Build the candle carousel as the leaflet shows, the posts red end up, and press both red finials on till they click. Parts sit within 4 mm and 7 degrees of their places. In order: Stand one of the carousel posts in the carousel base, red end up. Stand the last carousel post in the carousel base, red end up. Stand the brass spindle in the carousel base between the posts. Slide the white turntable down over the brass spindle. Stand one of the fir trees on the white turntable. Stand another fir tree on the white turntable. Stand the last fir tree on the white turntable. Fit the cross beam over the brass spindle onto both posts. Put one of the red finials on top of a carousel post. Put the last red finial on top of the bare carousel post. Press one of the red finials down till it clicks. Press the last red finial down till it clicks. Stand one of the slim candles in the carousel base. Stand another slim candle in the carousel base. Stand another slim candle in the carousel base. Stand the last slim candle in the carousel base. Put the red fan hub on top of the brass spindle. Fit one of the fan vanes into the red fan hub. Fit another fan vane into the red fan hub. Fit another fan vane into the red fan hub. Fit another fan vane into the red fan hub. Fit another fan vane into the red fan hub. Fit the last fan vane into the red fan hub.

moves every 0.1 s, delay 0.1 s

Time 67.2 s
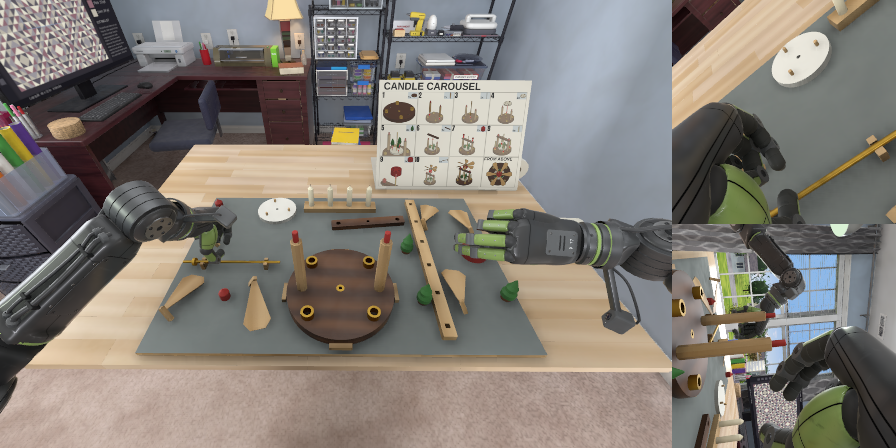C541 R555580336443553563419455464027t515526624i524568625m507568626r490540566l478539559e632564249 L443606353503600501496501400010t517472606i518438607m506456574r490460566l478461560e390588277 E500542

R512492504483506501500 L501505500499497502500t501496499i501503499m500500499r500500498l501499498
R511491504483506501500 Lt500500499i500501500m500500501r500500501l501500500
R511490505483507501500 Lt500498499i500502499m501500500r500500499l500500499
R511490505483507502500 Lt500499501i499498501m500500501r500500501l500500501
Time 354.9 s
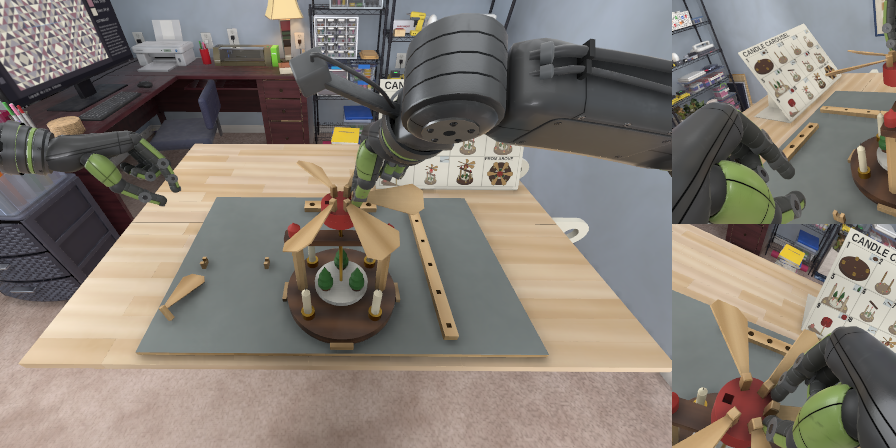C541 R508555336476597509511494599005t515532625i518561626m507545562r490543556l478542551e593524301 L434562344556583497440538429004t515467624i516440626m507457574r490460566l478460559e371555261 E500542

hold
hold
hold
R502499499
hold
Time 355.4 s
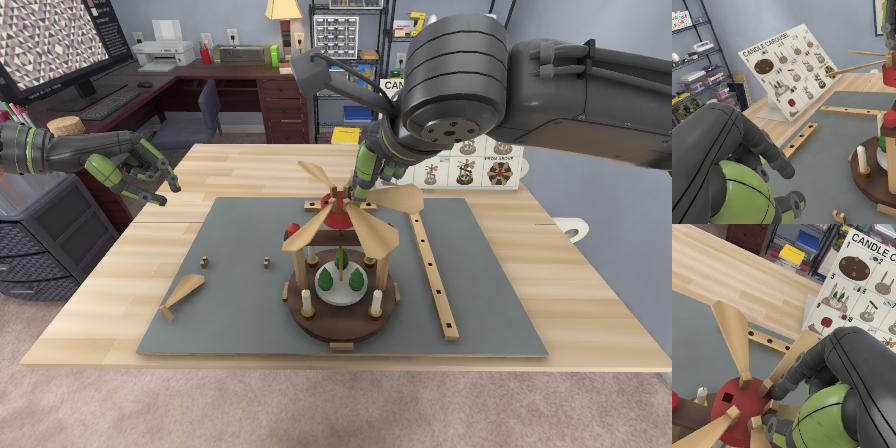C541 R508555336476597509511494599005t516533624i518562626m507545563r490542557l478542552e593524301 L434562343556583497440538429004t515467624i516440626m507457574r490460566l478460559e371555261 E500542

Rt499500500i499500500m500499504r500500502l501498502
Ri498499499m500499507r500499504l500499503
Rm500499507l501498505
Rm499500505
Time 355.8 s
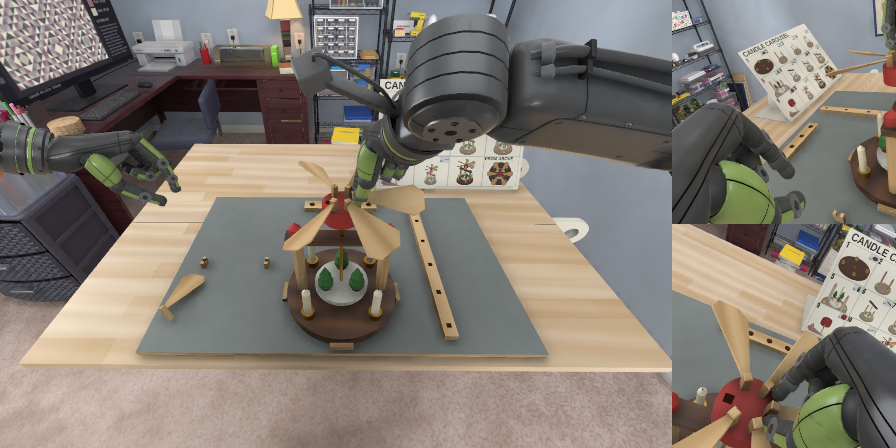C541 R508555336476597509511494599005t515533624i517561626m507544568r490542560l478541554e593524301 L434562343556583497440538429004t515467624i516440626m507457574r490460566l478460559e371555261 E500542

Rr500500502
R502498498r500500502l501500501 Lt500501500i499499500
R506489499501499501500m500500501r500500502 L499505496501503500500
R513479500501498501500r500500502l500500501 L496513493502508500500t500502500i499497500
